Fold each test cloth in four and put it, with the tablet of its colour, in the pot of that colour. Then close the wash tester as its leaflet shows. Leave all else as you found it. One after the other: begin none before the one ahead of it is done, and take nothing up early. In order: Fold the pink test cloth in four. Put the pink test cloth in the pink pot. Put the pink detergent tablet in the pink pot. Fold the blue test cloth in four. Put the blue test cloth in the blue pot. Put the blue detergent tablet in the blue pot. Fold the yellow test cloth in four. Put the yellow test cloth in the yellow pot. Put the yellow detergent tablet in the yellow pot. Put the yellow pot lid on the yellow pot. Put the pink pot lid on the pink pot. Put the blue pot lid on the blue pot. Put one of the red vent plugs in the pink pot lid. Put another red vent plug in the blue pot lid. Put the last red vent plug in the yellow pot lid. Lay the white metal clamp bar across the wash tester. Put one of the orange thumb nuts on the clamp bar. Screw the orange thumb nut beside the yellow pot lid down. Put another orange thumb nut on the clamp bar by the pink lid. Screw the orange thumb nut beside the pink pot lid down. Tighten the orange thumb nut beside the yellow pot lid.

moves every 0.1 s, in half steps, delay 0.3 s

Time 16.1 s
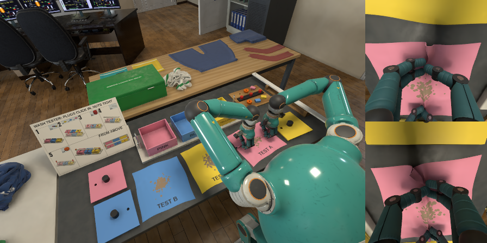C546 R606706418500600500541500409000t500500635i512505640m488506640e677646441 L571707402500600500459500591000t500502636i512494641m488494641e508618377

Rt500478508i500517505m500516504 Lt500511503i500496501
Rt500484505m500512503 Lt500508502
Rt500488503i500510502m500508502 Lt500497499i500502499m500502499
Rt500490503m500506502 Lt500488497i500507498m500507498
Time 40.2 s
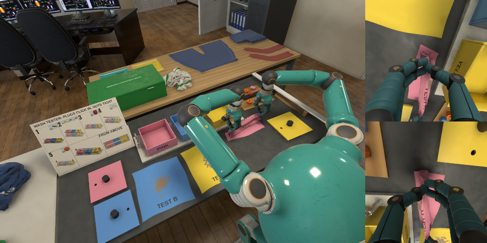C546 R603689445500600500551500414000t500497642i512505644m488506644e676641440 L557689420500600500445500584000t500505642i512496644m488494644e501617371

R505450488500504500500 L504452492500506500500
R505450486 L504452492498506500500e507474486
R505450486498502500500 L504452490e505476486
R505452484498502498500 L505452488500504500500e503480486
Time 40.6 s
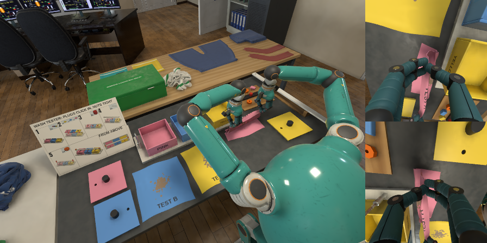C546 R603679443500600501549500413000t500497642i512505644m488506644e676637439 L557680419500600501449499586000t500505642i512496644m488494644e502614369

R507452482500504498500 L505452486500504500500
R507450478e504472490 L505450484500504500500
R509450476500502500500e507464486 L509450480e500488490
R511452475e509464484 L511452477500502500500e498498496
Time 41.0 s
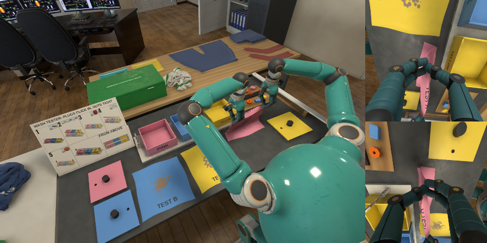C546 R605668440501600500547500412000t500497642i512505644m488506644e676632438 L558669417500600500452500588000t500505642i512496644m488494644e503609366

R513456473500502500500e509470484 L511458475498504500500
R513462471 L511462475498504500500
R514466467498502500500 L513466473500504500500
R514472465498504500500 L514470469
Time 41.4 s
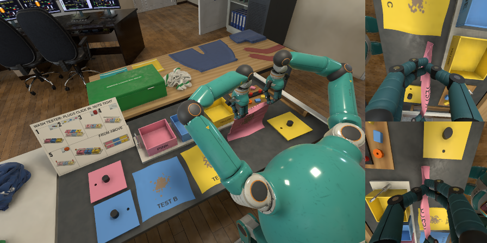C546 R607658435500600500546500411000t500497642i512505644m488506644e677625435 L560659412500600500454500589000t500505642i512496644m488494644e503607364

R516476463500504500500 L516476465500504500500
R518480459500504500500 L518480461e498494494
R520484459 L518486461498504500500e496502500
R516488465498502500500 L516490465e498500500
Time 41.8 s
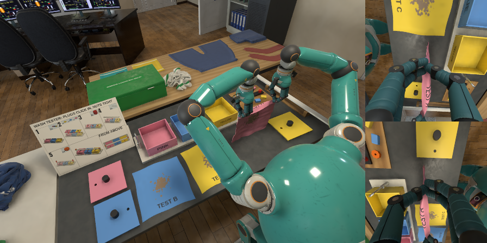C546 R610651427500600500544500410000t500497642i512505644m488506644e679622433 L563651405500600500456500590000t500505642i512496644m488494644e503604361

R511494475 L511494475e500498496
R507496484500502500500 L509496484500502500500e500496496
R504498492 L504498492
hold
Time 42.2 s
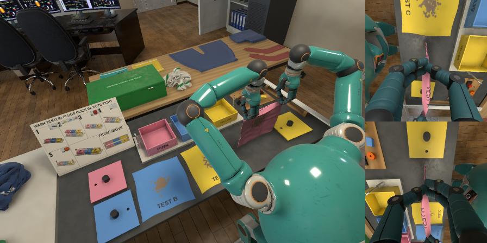C546 R614648419500600500542500409000t500497642i512505644m488505644e681620431 L566648397500600500458500591000t500505642i512496644m488494644e503603360

hold
hold
hold
hold
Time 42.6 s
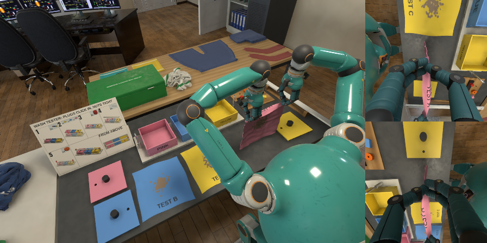C546 R615648417500600500542500409000t500497642i512505644m488505644e682619430 L567648396500600500459500591000t500505642i512496644m488494644e503603360

hold
hold
hold
hold
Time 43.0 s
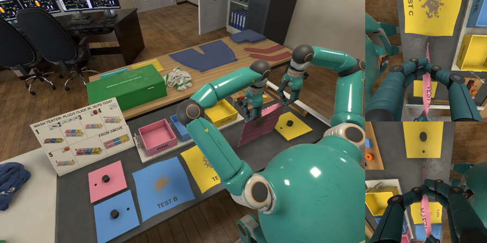C546 R615648417500600500542500409000t500497642i512505644m488505644e682619430 L567648396500600500459500591000t500505642i512496644m488494644e503603360

hold
hold
hold
hold
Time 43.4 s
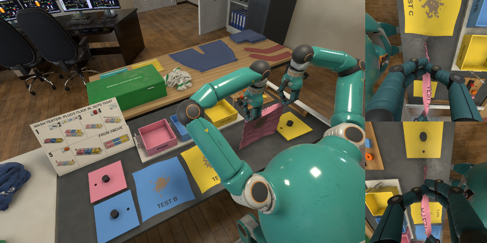C546 R615648417500600500542500409000t500497642i512505644m488505644e682619430 L567648396500600500459500591000t500505642i512496644m488494644e503603360

hold
hold
hold
hold
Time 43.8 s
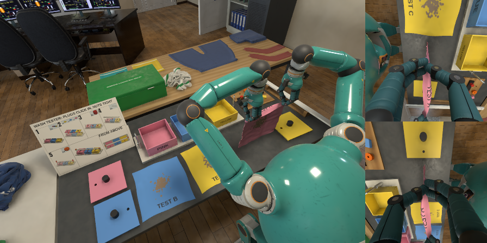C546 R615648417500600500542500409000t500497642i512505644m488505644e682619430 L567648396500600500459500591000t500505642i512496644m488494644e503603360

R498502502 L500502504
R496504508 L498504508
R493508514 L493508514
R491512520 L491510520
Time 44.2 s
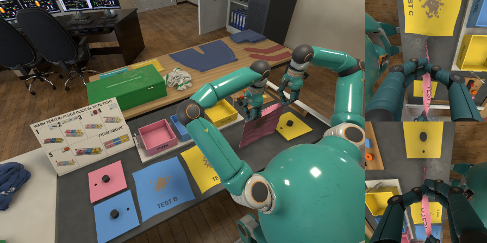C546 R615648417500600500542500409000t500497642i512505644m488505644e682619431 L567648396500600500459500591000t500505642i512496644m488494644e503603360

R491514524 L489514523
R489516527 L487516525
R489518525 L487518525
R489520525 L489520525
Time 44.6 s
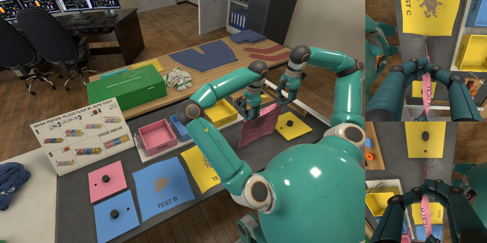C546 R613650421500600500542500409000t500497642i512505644m488505644e681621432 L566650399500600500459500591000t500505642i512496644m488494644e502605362

R489522523 L489522525
R489524523 L489522523
R489524523 L489524523
R491524524e498508504 L489526523
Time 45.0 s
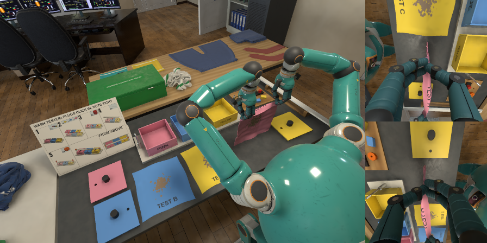C546 R610654427500600500542500409000t500497642i512505644m488505644e679624434 L563654405500600500459501591000t500505642i512496644m488494644e502608364

R491526522e498504502 L491524522502500500500
R491524522 L491524522
R491524522 L489524522
R491526522 L489526522
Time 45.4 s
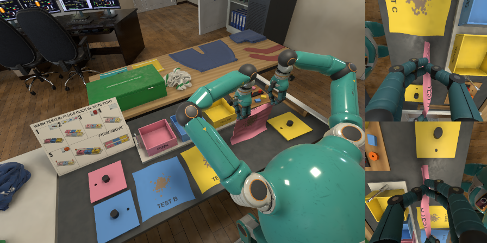C546 R608659432500600500542500409000t500497642i512505644m488505644e678626435 L560660410500600500459500591000t500505642i512496644m488494644e501611366

R491526522 L491526522
R489524522 L491526522
R489524522 L491524522
R491526522 L489524522
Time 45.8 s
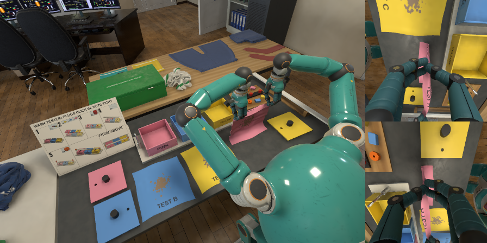C546 R606664436500600500542500409000t500497642i512505644m488505644e677628436 L558665415500600500459500591000t500505642i512496644m488494644e500614368

R491526522 L489524522
R491526522 L491526522
R491526522 L491526522
R491526522 L491526522
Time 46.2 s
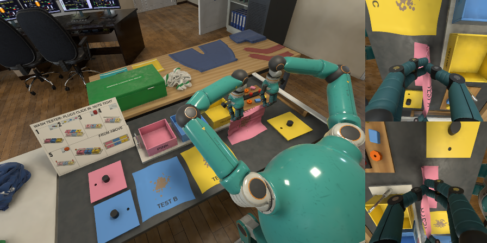C546 R604670441500600500542500409000t500497642i512505644m488505644e676631438 L556670420500600500459500591000t500505642i512496644m488494644e500618371

R491524522502500500500 L489526522
R491526520 L491524520
R491524518 L491522518
R493520516 L493520516
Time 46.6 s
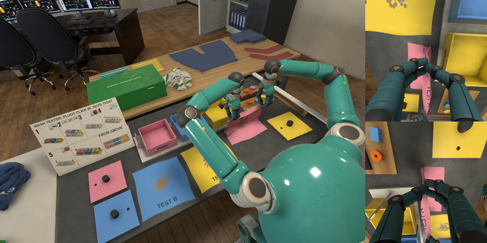C546 R602675446500600500542500409000t500497642i512505644m488505644e674634439 L554676424500600500459500591000t500505642i512496644m488494644e500621373

R495514512 L495514512
R498508506 L498508508e504498502
R500504502
L500500500
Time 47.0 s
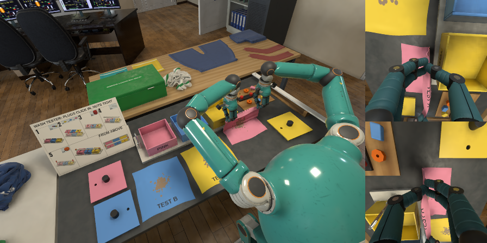C546 R600680450500600500542500409000t500497642i512505644m488505644e673636440 L552681428500600500459500591000t500505642i512496644m488494644e500624374

R500500500
hold
hold
hold
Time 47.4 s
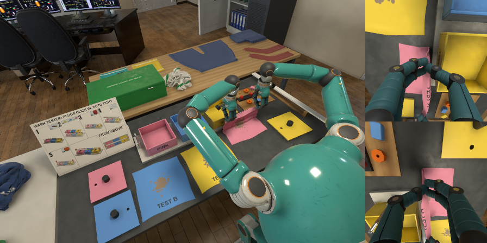C546 R600681450500600500542500409000t500497642i512505644m488505644e673636440 L552681429500600500459500591000t500505642i512496644m488494644e501623374

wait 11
R498504504 L498504504
R496508508 L496508508
R496514510e494502502 L493514512
R496518508e494502502 L493516512
R500516498e502502500 L498516502
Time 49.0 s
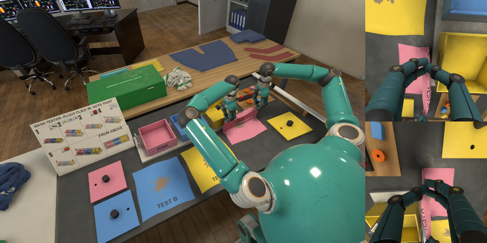C546 R599682451500600500542500409000t500497642i512505644m488505644e672637440 L552682430500600500459500591000t500505642i512496644m488494644e501624375

R505514486 L502514490
R509512474 L507514476
R512514469 L512514469
R511516471 L511516471
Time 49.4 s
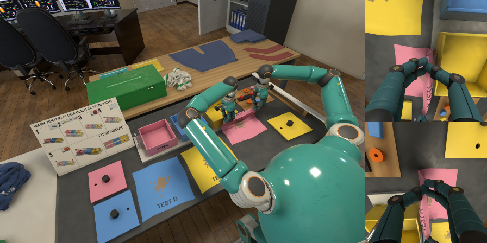C546 R599685451500600500542500409000t500497642i512505644m488505644e672637440 L551685430500600500459500591000t500505642i512496644m488494644e500625375

R511520475 L509518474
R509522478 L509522476
R507524478498500500500 L509524478498500500500
R507526478 L507526478
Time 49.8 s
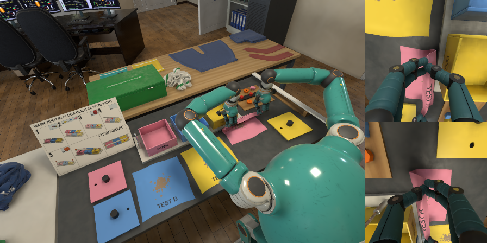C546 R602689445500600501542501409000t500497642i512505644m488505644e676638440 L553689424500600501459499591000t500505642i512496644m488494644e498626374

R507526480 L507528478
R507526482 L507528480
R507528482 L505528482
R505528484 L505528486
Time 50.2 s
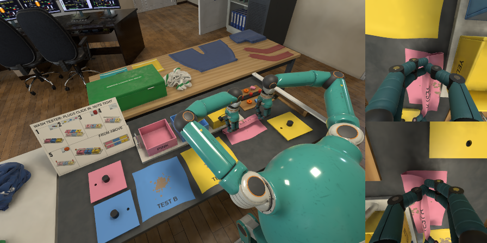C546 R603695440500600500542500409000t500497642i512505644m488505644e678640440 L555695419500600500459500591000t500505642i512496644m488494644e497628373

R505530488 L505530488
R504528492e500506500 L504528490
R502524492e502504500 L504524494
R502516496e500504500 L502518496
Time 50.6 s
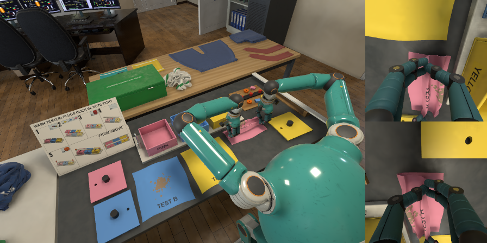C546 R604701437500600500542500409000t500497642i512505644m488505644e679643440 L556701416500600500459500591000t500505642i512496644m488494644e496630374

R502510498e500504500 L500512498
R500506500
L500502500
hold
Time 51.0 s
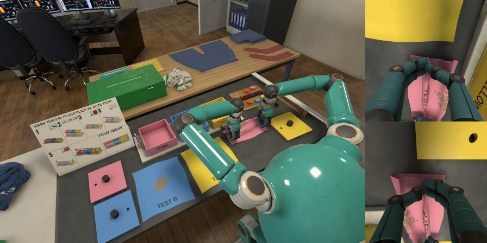C546 R605705436500600500542500409000t500497641i512505644m488505644e679644440 L557705415500600500459500591000t500505642i512496644m488494644e496632374

hold
R504500494 L502502494
R507502488 L505504488
R507504486 L505504488e498492496
R505504488t500526482m500478488 L505504488
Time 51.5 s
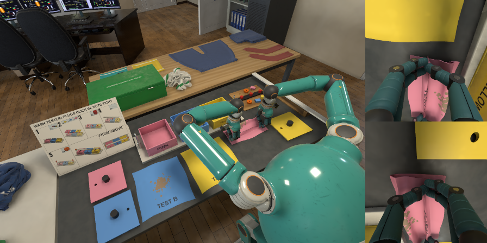C546 R605705436500600500542500409000t500497641i512505644m488505644e680644440 L557705415500600500459500591000t500505642i512496644m488494644e496632374

R504502492t500519488i500484492m500484492 Lt500479487i500515492m500518491
Rt500503499i500498499m500497499 L502502496t500496498i500502499m500504499
R502502498t500491503i500507502m500506502 Lt500508503i500492503m500494502
Rt500487504i500510503m500509503 Lt500511503i500489503m500492502
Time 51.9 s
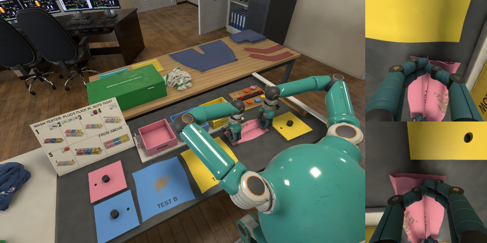C546 R606705433500600500542500409000t500497642i512505644m488506644e680644439 L558706412500600500459500591000t500505642i512496644m488494644e496631374

R502500498t500485504i500512503m500511503 L500500498t500513503i500487502m500489502
R500500498t500487503i500512502m500510502 L500500498t500512503i500492501
R500502498t500487502i500512501m500511501 L500500498t500513502i500495500m500494500
Rt500489501i500511500m500510500 Lt500512502i500497500
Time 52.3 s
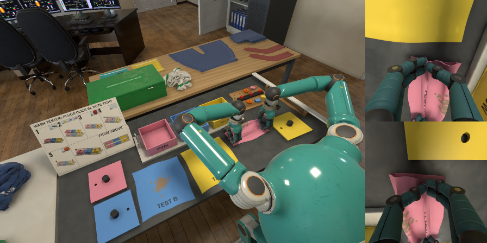C546 R606705433500600500542500409004t500489644i512510646m488511646e681644439 L558706412500600500459500591005t500511644i512489646m488489646e496631374

R500502500t500490501m500505500 L500502500t500510501
Ri500501500m500499500
R500498502t500507498i500492498m500492498 L500498500t500504500
R500494502t500524492i500481495m500482494 L500494502t500501500
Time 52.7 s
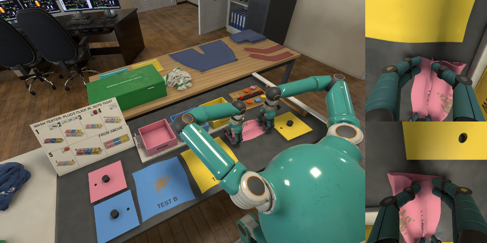C546 R606705432500600500542500409028t500477645i512523647m488523647e681644439 L558705411500600500459500591024t500523646i512482647m488481646e496631374

Rt500535482i500473489m500474488 Lt500499500
R500498500t500529484i500477490m500478490 L500498500t500497500
Rt500483508i500512505m500513506 Lt500495500
Rt500476511i500517507m500519508 Lt500495500
